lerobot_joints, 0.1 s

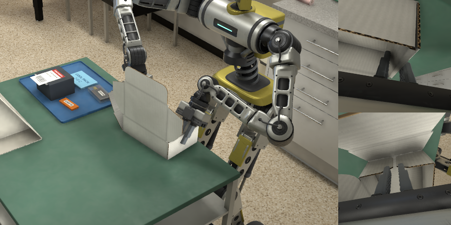R joints 106 28 -124 104 100 -58 -28, 416 -101 72, -1 7 -100, -99 -12 0, 17. L joints 39 36 -68 129 17 -99 80, 396 117 51, 57 4 -82, -11 99 -3, 20. Torso joints 399. Base. Camera 1344 1138 1093, -55 -63 -56, -77 63 4
{"right_j1.pos": 105.7, "right_j2.pos": 28.1, "right_j3.pos": -124.0, "right_j4.pos": 104.4, "right_j5.pos": 100.2, "right_j6.pos": -57.7, "right_j7.pos": -27.8, "right_grip.pos": 15, "left_j1.pos": 39.2, "left_j2.pos": 36.1, "left_j3.pos": -68.1, "left_j4.pos": 129.2, "left_j5.pos": 16.5, "left_j6.pos": -98.7, "left_j7.pos": 79.8, "left_grip.pos": 18, "t1.pos": 398.9, "forward.pos": 0.0, "left.pos": 0.0, "turn_left.pos": 0.0}

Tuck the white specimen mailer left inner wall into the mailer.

{"right_j1.pos": 104.9, "right_j2.pos": 27.8, "right_j3.pos": -124.6, "right_j4.pos": 103.9, "right_j5.pos": 99.8, "right_j6.pos": -57.4, "right_j7.pos": -27.9, "right_grip.pos": 18, "left_j1.pos": 39.9, "left_j2.pos": 35.8, "left_j3.pos": -67.9, "left_j4.pos": 129.0, "left_j5.pos": 17.7, "left_j6.pos": -100.6, "left_j7.pos": 79.0, "left_grip.pos": 9, "t1.pos": 398.3, "forward.pos": 0.0, "left.pos": -0.1, "turn_left.pos": 0.0}
